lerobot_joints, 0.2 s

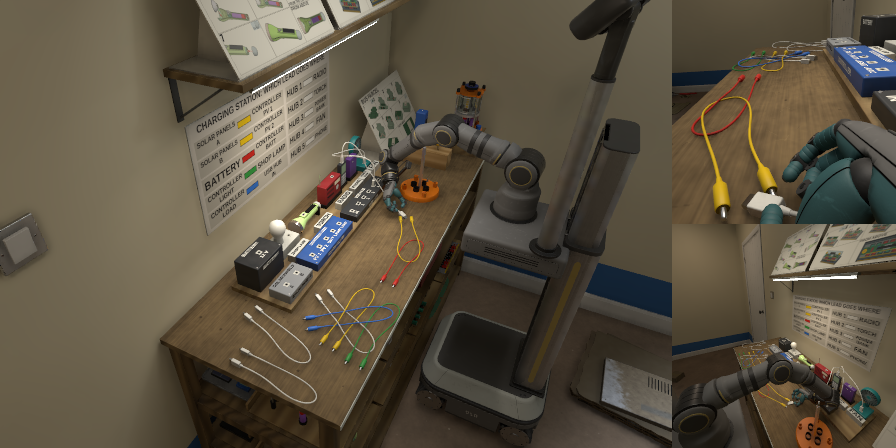R joints 4 70 -13 67 51 95 -90, 431 41 21, -72 22 -66, 29 96 0, 12, tips 14 22 91, 14 57 91, 5 37 62. Torso joints 572. Base. Camera -5 1389 1002, 37 -71 -60, -89 -46 0
{"j1.pos": 4.4, "j2.pos": 69.7, "j3.pos": -12.7, "j4.pos": 67.4, "j5.pos": 51.0, "j6.pos": 94.7, "j7.pos": -90.4, "grip.pos": 15, "thumb_x.pos": 14.2, "thumb_y.pos": 21.8, "thumb_z.pos": 90.9, "index_x.pos": 14.3, "index_y.pos": 57.0, "index_z.pos": 91.4, "middle_x.pos": 5.2, "middle_y.pos": 36.7, "middle_z.pos": 62.3, "t1.pos": 571.9, "forward.pos": 0.0, "left.pos": 0.0, "turn_left.pos": 0.0}

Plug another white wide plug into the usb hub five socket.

{"j1.pos": 4.3, "j2.pos": 71.3, "j3.pos": -12.3, "j4.pos": 68.7, "j5.pos": 51.3, "j6.pos": 92.4, "j7.pos": -91.6, "grip.pos": 15, "thumb_x.pos": 14.2, "thumb_y.pos": 21.2, "thumb_z.pos": 90.7, "index_x.pos": 14.1, "index_y.pos": 57.3, "index_z.pos": 91.6, "middle_x.pos": 5.2, "middle_y.pos": 36.3, "middle_z.pos": 61.9, "t1.pos": 571.9, "forward.pos": 0.0, "left.pos": -0.2, "turn_left.pos": 0.0}
